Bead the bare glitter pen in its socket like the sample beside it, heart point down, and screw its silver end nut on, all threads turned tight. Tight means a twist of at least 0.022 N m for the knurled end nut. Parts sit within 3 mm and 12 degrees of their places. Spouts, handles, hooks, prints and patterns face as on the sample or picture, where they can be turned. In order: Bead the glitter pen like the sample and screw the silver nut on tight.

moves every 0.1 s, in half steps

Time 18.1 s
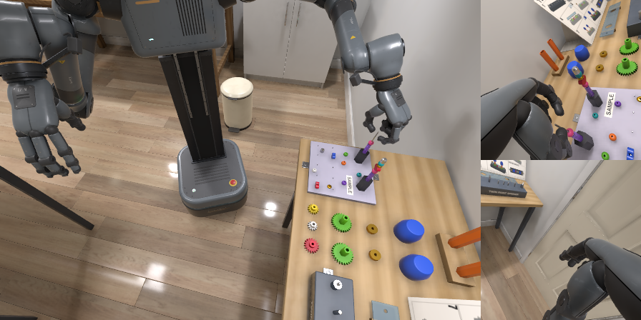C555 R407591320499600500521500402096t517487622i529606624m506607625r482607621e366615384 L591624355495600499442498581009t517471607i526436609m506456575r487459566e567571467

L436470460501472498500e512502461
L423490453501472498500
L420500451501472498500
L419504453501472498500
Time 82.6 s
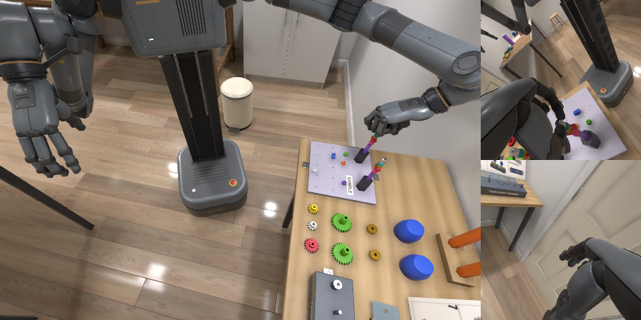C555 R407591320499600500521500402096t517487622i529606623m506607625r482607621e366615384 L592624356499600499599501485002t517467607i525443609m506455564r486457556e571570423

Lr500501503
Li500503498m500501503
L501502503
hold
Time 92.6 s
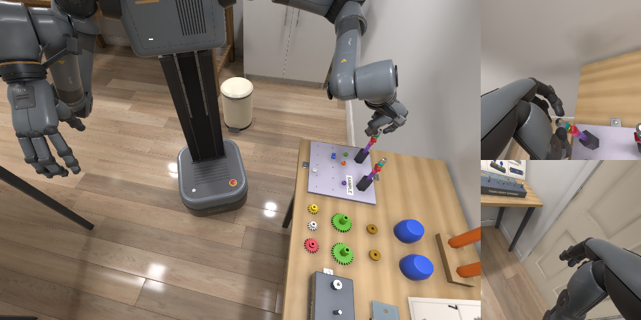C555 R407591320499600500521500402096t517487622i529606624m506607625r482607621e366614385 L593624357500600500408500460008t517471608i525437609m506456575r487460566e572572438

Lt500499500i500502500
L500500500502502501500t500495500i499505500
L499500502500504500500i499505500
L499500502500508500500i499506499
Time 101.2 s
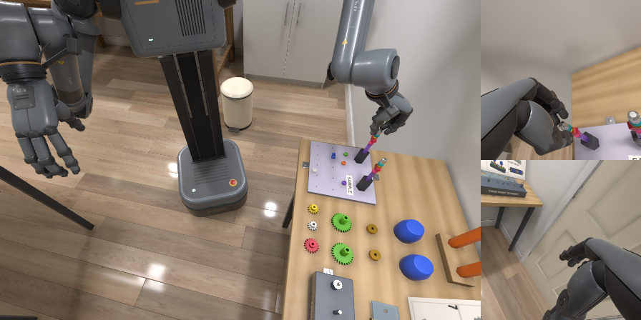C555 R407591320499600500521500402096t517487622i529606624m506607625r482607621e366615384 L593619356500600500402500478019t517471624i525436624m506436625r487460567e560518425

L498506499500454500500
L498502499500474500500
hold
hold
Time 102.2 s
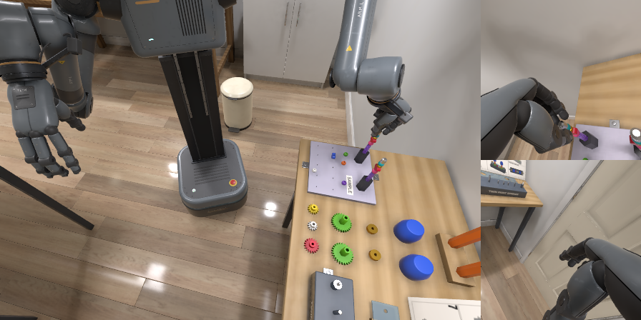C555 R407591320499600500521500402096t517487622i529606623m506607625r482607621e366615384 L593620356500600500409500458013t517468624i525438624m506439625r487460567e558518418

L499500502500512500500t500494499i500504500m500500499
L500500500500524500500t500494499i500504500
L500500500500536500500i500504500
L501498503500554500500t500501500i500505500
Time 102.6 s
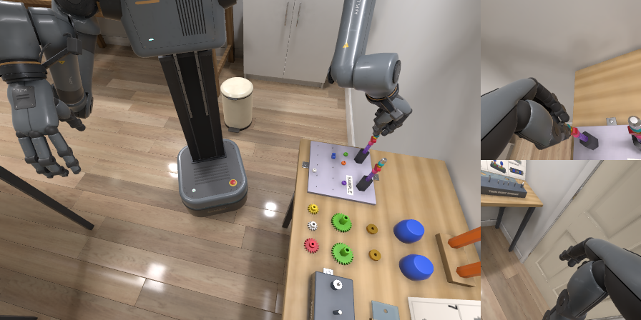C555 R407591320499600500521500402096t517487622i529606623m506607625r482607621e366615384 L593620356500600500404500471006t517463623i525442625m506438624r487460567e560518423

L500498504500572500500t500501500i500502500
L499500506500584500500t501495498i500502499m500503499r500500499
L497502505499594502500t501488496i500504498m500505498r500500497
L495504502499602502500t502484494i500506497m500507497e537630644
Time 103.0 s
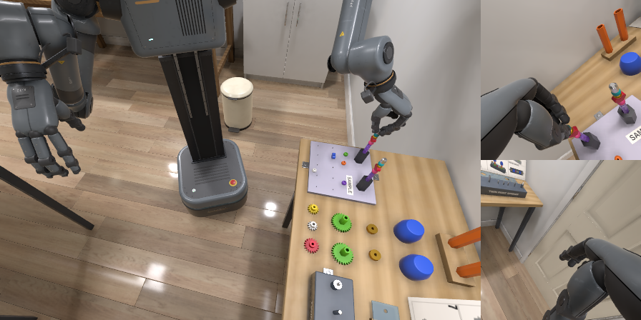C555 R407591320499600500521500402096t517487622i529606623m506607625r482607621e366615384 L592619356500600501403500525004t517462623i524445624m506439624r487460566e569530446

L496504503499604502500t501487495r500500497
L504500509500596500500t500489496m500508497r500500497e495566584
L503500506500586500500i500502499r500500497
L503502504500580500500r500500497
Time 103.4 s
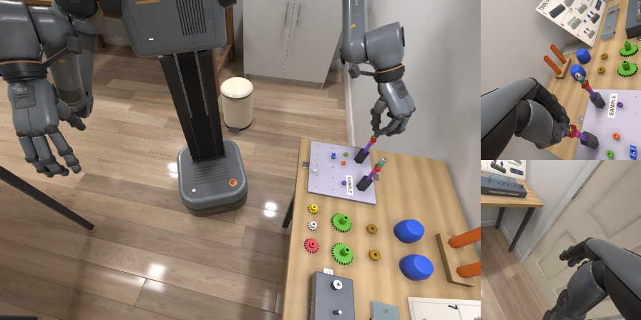C555 R407591320499600500522500402096t517487622i529606624m506607625r482607621e366615384 L592620357500600501451499587000t518459622i524448623m506439624r487459562e569545464

L503502502499574502500r500500497
L505500503500570500500e503500490
L505500503500570500500r500499497e507526488
L503502502500574500500e510546483
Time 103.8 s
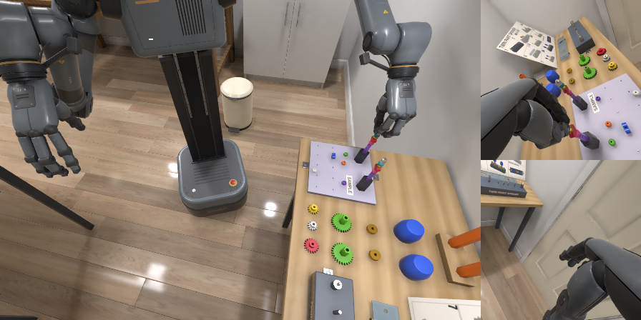C555 R407591320499600500521500402096t517487622i529606623m506607625r482607621e366615384 L592620358500600500502500600000t518459622i524447623m506439624r487459559e570547464

L502500501500580500500
L502500501502586501500
L503500502502590501500t499490496i500503499r500499499
L503500502502596501500
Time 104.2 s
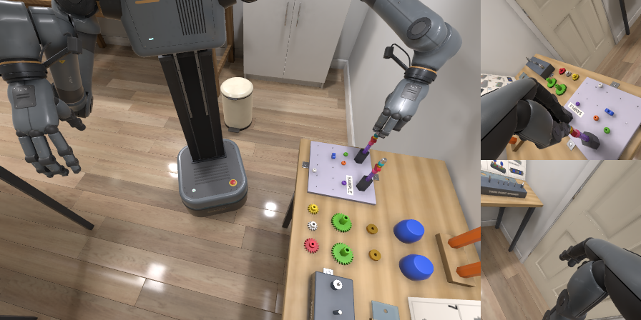C555 R407591320499600500522500402096t517487622i529606623m506607625r482607621e366615385 L593620358500600499560500580000t518459622i524447623m506439624r487458557e572558454

L503502499502600501500
L503500499503602499500e501542391
L503500499503596499500
L503500499503584499500
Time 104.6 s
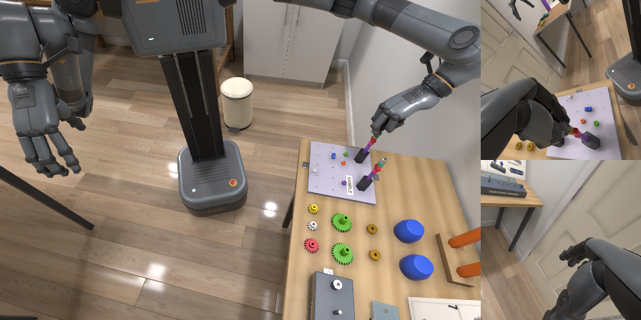C555 R408591320499600500521500402096t517487622i529606624m506607625r482607621e366614385 L593620357499600499598501520000t519458622i524447623m506440624r486458556e573568434

L502502501503564499500t497492497
L502502501504544497500t496494498i500502499m500506497e495492460
L501502503504522497500t495500500i500499500m500503498r500500501
Lt496500500m500502499r500501503
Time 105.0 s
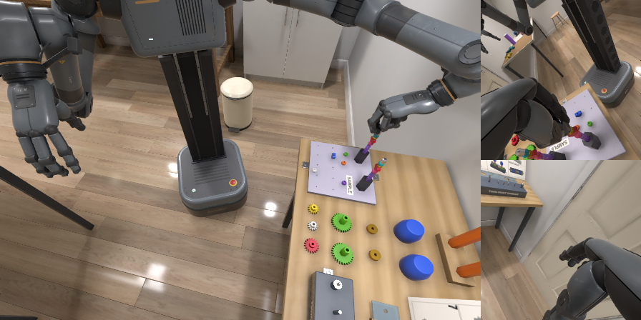C555 R407591320499600500521500402096t517487622i529606623m506607625r482607621e366615385 L593620357500600499599500486000t519458622i524447623m506441623r486458557e572568424

hold
hold
L501500498500500500500r500500502
Lr500500502
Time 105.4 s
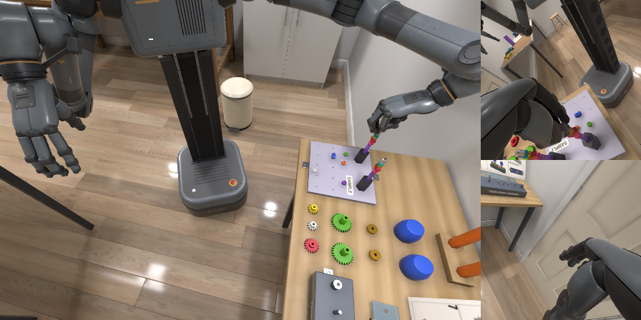C555 R407591320499600500521500402096t517487622i529606624m506607625r482607621e366615385 L593619357499600499599501486000t518460622i524446623m506441623r487459560e572568424

L500502500
hold
Lm500501500
Lt499499500
Lt500501500i500499500m500499500
Lm500499500
Lt500502500i500497500m500498500
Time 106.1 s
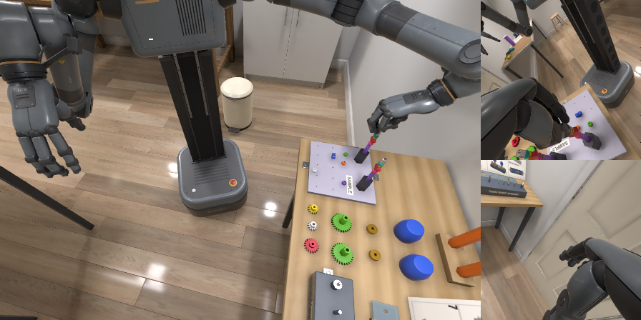C555 R407591320499600500521500402096t517487622i529606623m506607625r482607621e366615385 L593619357499600498599501486002t518460622i524445623m506440623r487459561e572568425

Lt499503500i500497500m500497500
Lt499508500i501494500m500494500
Lt498511501i501493501m500493501r500501503
Lt499511501m500496501r500501504
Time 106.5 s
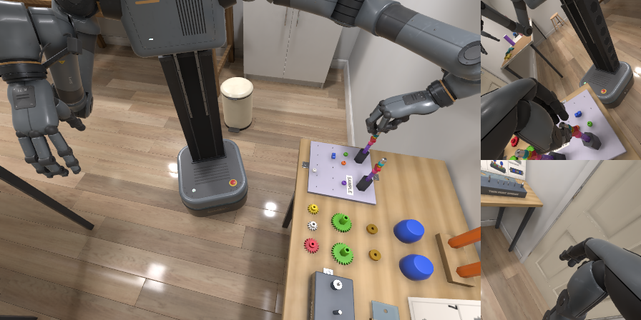C555 R407591320499600500521500402096t517487622i529606623m506607625r482607621e366615385 L593620357499600499599501486017t517469623i525438624m506433624r487459563e571568424

Lt499506501i500496501m500500501r500501504
Lt500502501r500500503
Lt500499500r500500502
Li500499501
hold
Li500499500
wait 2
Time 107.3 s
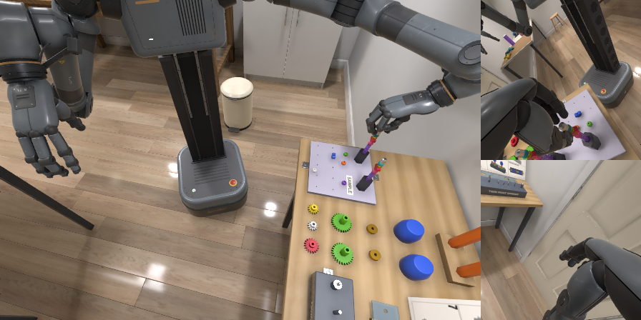C555 R407591320499600500521500402096t517487622i529606623m506607625r482607621e366615385 L593620357499600499599500486021t517471624i525435624m506434624r487460567e571568424

L500500500501500498500e497520494
Le494528494
L499502502502498501500t500497500i500501500m500501500
L502502501500496500500t501493498i500503499m500503499r500500498
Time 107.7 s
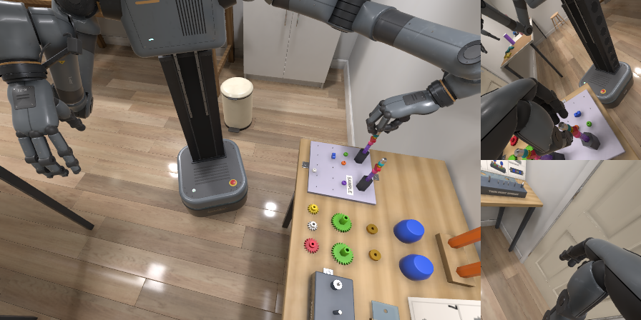C555 R407591320499600500521500402096t517487622i529606623m506607625r482607621e366615384 L593620357500600500599500487019t517470623i525435624m506435624r487460567e571571424

L501502503500488500500t500498500i500501500m500501500r500501500
L499500502500480500500t500502500r500500501
L499500502500462500500r500500501
L499498502500442500500
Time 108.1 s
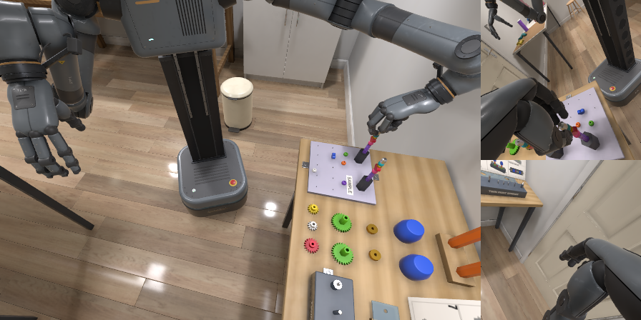C555 R407591320499600500521500402096t517487622i529606624m506607625r482607621e366615384 L593620357500600500600500509018t517470623i525435624m506436624r487460567e571571428

L498498503500422500500
L496500503500406500500
L495500502498396499500
L494498499498394499500
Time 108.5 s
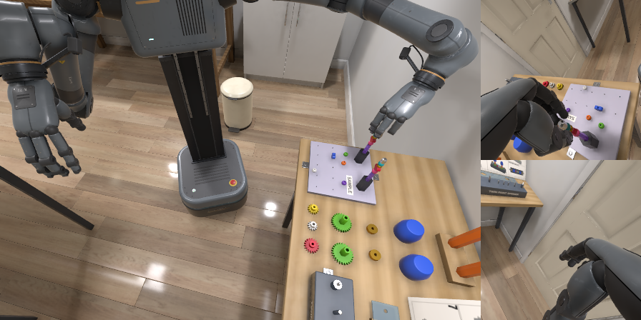C555 R408591320499600500522500402096t517487622i529606623m506607625r482607621e366615384 L593620358500600501570499571019t517471623i525435624m506436624r487460567e572568448

L494498499498398499500
L497500498498402499500
L497500498498408499500e487462557
L497500498498414499500
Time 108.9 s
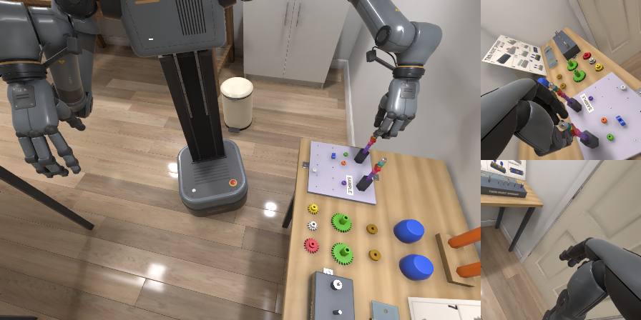C555 R407591320499600500522500402096t517487622i529606623m506607625r482607621e366615385 L592620358500600501507499600019t517471623i525435624m506436624r487460567e570558464

L497500496498418499500e488520530
L497500496498412499500e483584523
L500500496498402499500e486594501
L501500494498408499500
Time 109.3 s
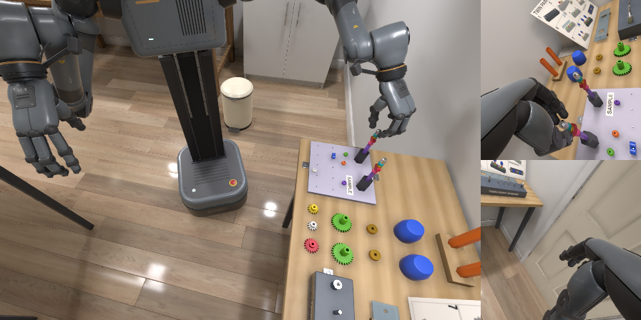C555 R407591320499600500521500402096t517487622i529606624m506607625r482607621e365615385 L592620358499600501451499587019t517471623i525435624m506436624r487460567e567569468

L501498494499426497500
L501498498499454497500
hold
L500500500500496500500
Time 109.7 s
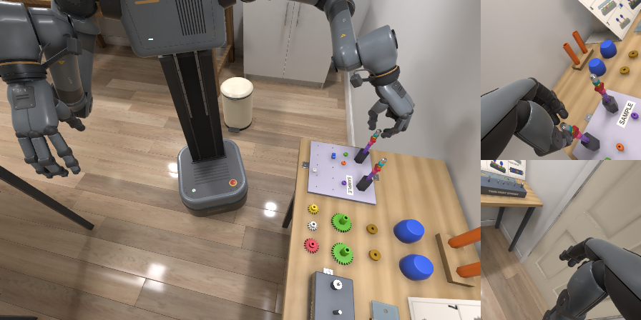C555 R407591320499600500521500402096t517487622i529606623m506607625r482607621e365614385 L592620357500600499423500564019t517471623i525435624m506436624r487460567e567573464

hold
Lt500499500m500501500
L500502500500502500500t500496500i500504500m500505500
L499500502500504500500
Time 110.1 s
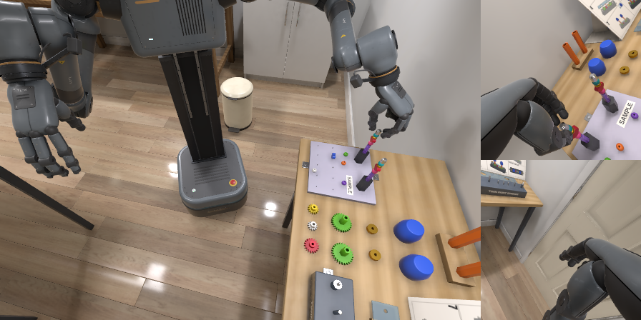C555 R407591320499600500521500402096t517487622i529606623m506607625r482607621e365614385 L592620356500600500423500564015t517469623i525437624m506438624r487460567e568573464

L501500503500508500500t500496500i500504500m500505500
L499500502500512500500t500496500i500504500m500505500
L500500500500520500500i500504500m500505500
L500500500500530500500t500497500i500504500m500505500
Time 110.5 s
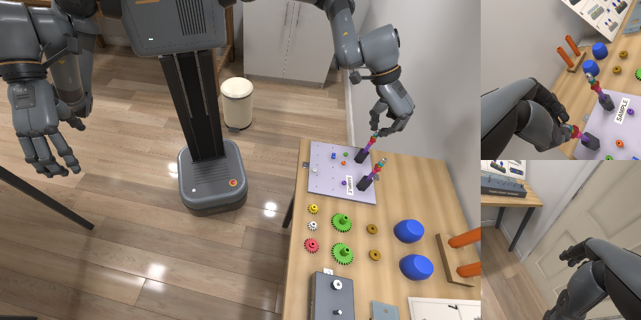C555 R407591320499600500521500402096t517487622i529606623m506607625r482607621e365614385 L592620357500600500429500571007t517465623i525441625m506443625r487460567e567572466

L499500502502550501500t500501500i500505500m500499500
L498500503502570501500t500498500i500501500m500501500
L500500504500582500500t500492498i500503499m500503498r500500498e505456512
L502500505500586500500t501486496i500505498m500507497r500500497
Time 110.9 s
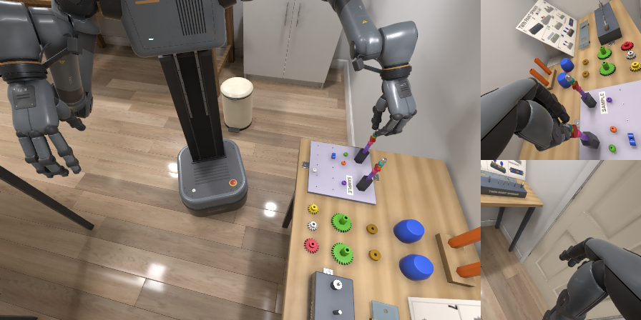C555 R407591320499600500522500402096t517487622i529606624m506607625r482607621e365615385 L592620357500600501469499595005t517465624i524442625m506444625r487460566e567567469

L501500503500588500500t501485495i499508497m500508497
L502500501499590502500t501486495i499510497m500508497r500500497
L502500501501594503500i499510496r500500497
L502500501502602501500t499487495
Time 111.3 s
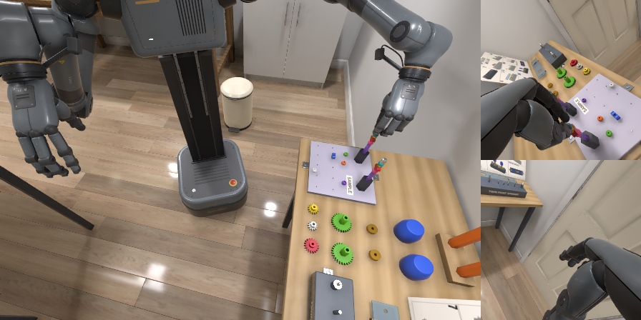C555 R407591320499600500521500402096t517487622i529606623m506607625r482607621e366615385 L593620358500600501543499590000t520462623i524442625m506448624r487460562e570566461

L502498501500608500500r500500497
L502498501499610502500
L502498501500610500500t496490497m500502499r500500497e506514387
L503498499500600500500t496492497m500499500r500499497
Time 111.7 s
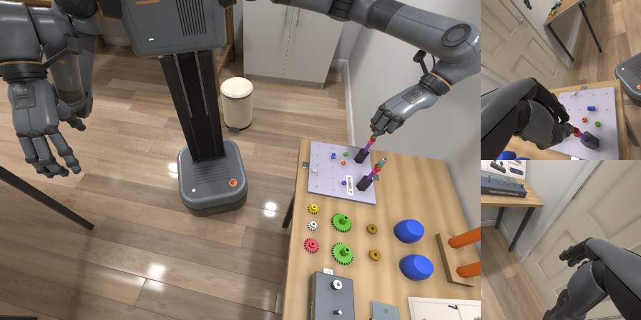C555 R408591320499600500521500402096t517487622i529606624m506607625r482607621e365615385 L593620358500600500595500532000t520460623i525441625m506451622r487460559e572571440

L503498499500588500500t495491497i499511496e495500406
L500498500501568498500t497490496i499513495e497484436
L502500501501548498500t497489496r500499499e499472461
L501498503501526498500
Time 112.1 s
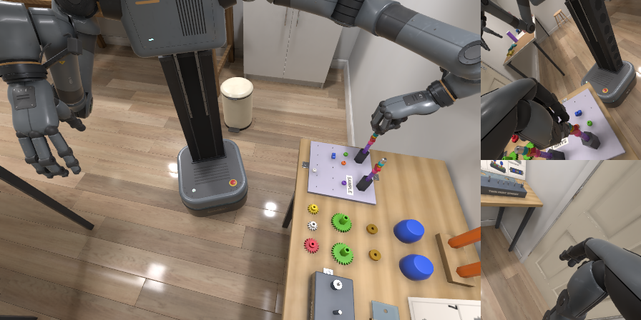C555 R407591320499600500521500402096t517487622i529606623m506607625r482607621e365615385 L593620357499600500599500489000t518460622i525441625m506452621r487459557e572568425

Lt498492497m500495503r500499499
Lt498491497i499514495m500496503
Lt498490496r500499500
Lt499492497i499512496m500497502
Lt499497499i500504499m500499501
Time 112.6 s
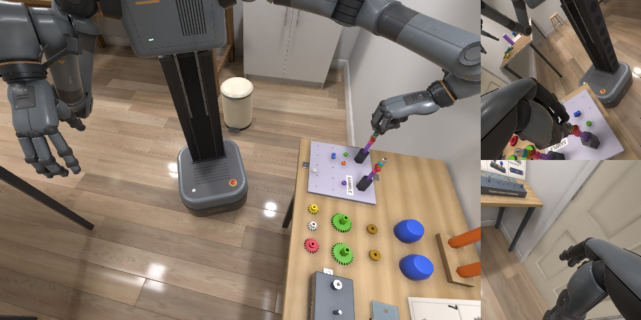C555 R407591320499600500521500402096t517487622i529606623m506607625r482607621e366615384 L594620357500600500599500486000t517460622i525441625m506452622r486457556e572567424

Lt500501500i500499500m500499500r500501500
Lt500501500i500499500m500498500
Lt500502500i500498500m500497500
Lt500502499i500498499m500496500
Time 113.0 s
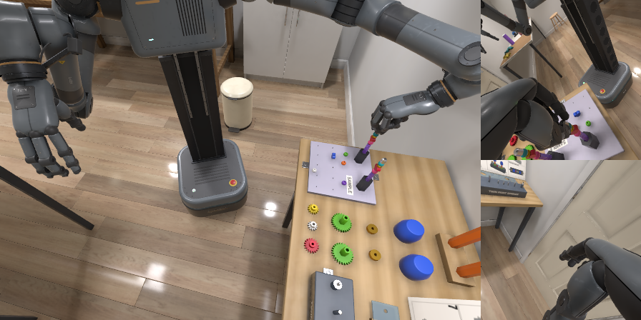C555 R408591320499600500521500402096t517487622i529606623m506607625r482607621e366615384 L594620357500600500599500486000t518462623i525438626m506452621r487458556e572567424

Lt499506500i500496499m500491501r500500501
Lt499508501i501494499m500482503r500501505
Lt499508501m500479504r500502506
Li500498500m500478505r500502507
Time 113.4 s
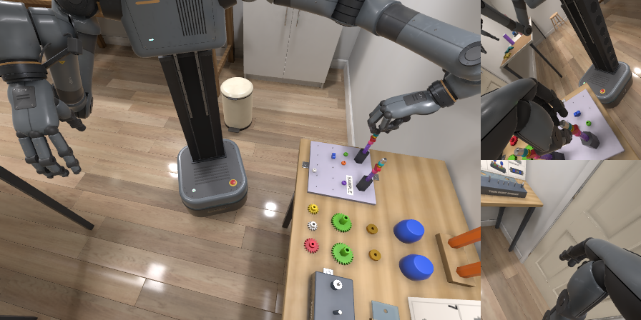C555 R408591320499600500521500402096t517487622i529606623m506607625r482607621e366615384 L593620357500600500599500486019t517470623i525432625m506435623r487460561e572567424

Li500502500m500485503r500501506
L500500500m500500501r500500504
Lm500506500
hold
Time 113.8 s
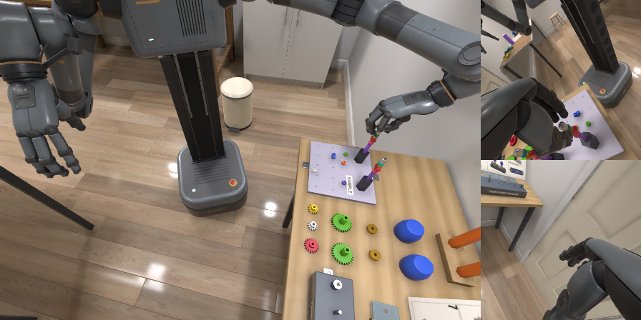C555 R408591320499600500522500402096t517487622i529606623m506607625r482607621e366615384 L593620358500600500599500486022t517471623i525434625m506430625r487460566e572567424

hold
Lt500501501m500502500
hold
L500496500t500507500i501494500m500495500
L500488500t500512500i501489500m500488500r500500501
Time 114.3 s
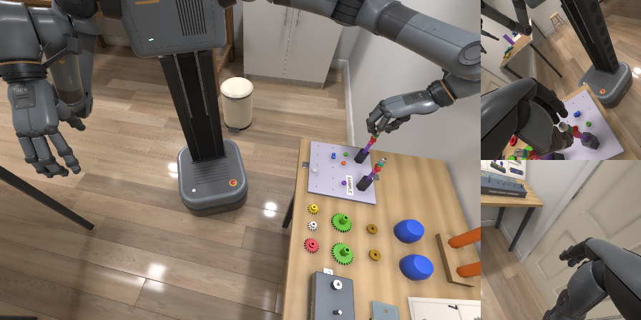C555 R407591320499600500521500402096t517487622i529606623m506607625r482607621e366615384 L593619357500600500599500486026t517475624i525432625m506432625r487460566e572567424

L500472500t500516500i502484500m500484500e504478500
L500456500e506466501
L495442504500494500500e507462516
L483430509500484500500
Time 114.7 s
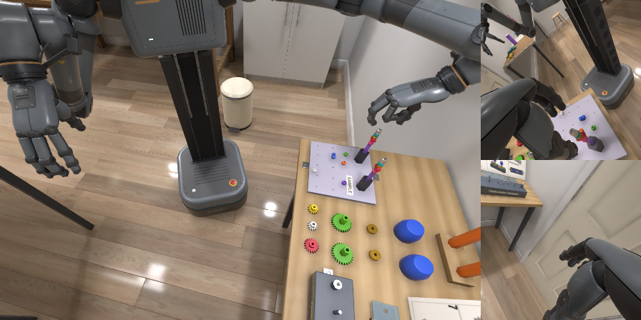C555 R407591320499600500521500402096t517487622i529606623m506607625r482607621e365615385 L593609358500600500599500489054t516488624i527418625m506418625r487460567e573561426

L471428518500474500500
L457438529500472500500
L446454532499474502500
L449468529499478502500
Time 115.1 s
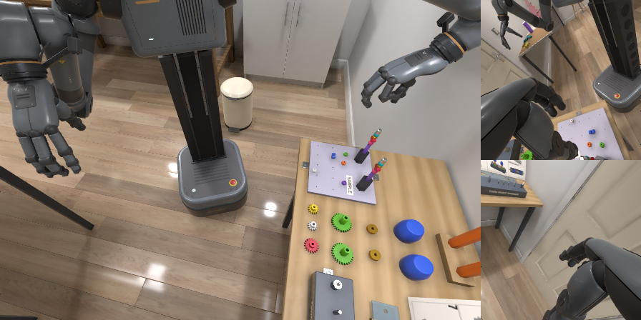C555 R407591320499600500522500402096t517487622i529606624m506607625r482607621e366615384 L583597364501600500600499509055t516489624i527418625m506418625r487460567e574549440

L461480522501484503500
L474488513501490503500
L485494506
L494498503500498500500
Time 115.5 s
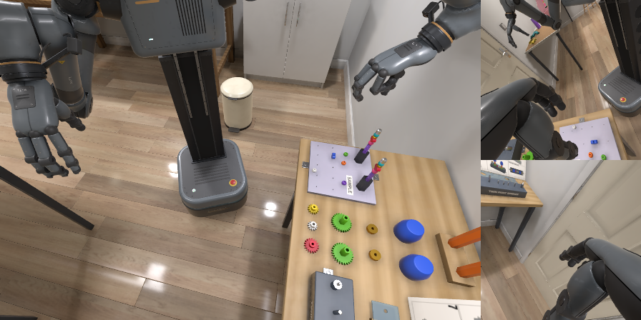C555 R407591320499600500521500402096t517487622i529606623m506607625r482607621e366615384 L578595366500600500599500515055t516489624i527418625m506418625r487460567e572538447

hold
hold
hold
hold
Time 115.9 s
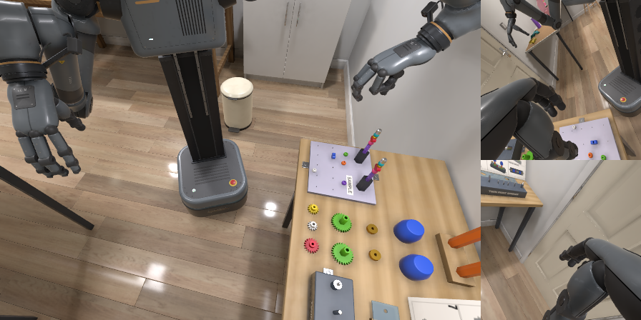C555 R407591320499600500521500402096t517487622i529606624m506607625r482607621e365615385 L578595366500600500599500515055t516489624i527418625m506418625r487460567e571537447

hold
hold
hold
hold
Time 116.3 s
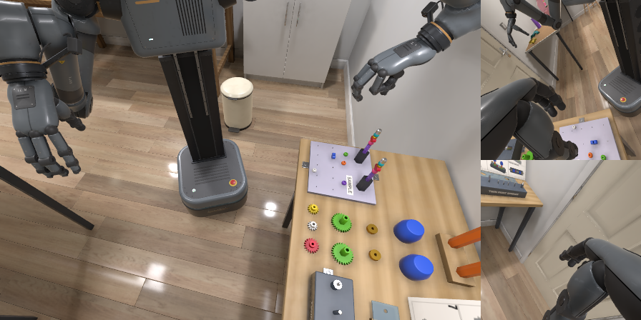C555 R407591320499600500521500402096t517487622i529606623m506607625r482607621e365615385 L578595366500600500599500515055t516489624i527418625m506418625r487460567e571537447

done
